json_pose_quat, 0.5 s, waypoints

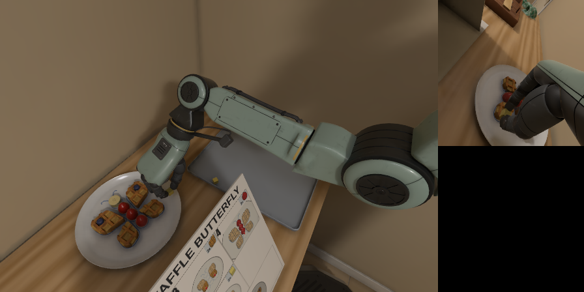R 534 341 101, 9 2 -100, -25 97 -1, 2, tips 19 40 149, 22 70 151, 8 53 82, -13 49 73. Base. Camera 217 390 593, 57 -36 -74, -52 -85 2
{"arm": {"position": [0.534, 0.341, 0.101], "rotation": [0.045, -0.125, 0.991, 0.003], "gripper": 0.002, "thumb": [0.019, 0.040, 0.149], "index": [0.022, 0.070, 0.151], "middle": [0.008, 0.053, 0.082], "ring": [-0.013, 0.049, 0.073]}, "base": [0.000, 0.000, 0.000]}

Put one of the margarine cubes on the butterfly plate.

{"arm": {"position": [0.528, 0.470, 0.092], "rotation": [0.049, -0.247, 0.968, 0.013], "gripper": 0.001, "thumb": [0.021, 0.045, 0.148], "index": [0.022, 0.064, 0.150], "ring": [-0.013, 0.049, 0.074]}}
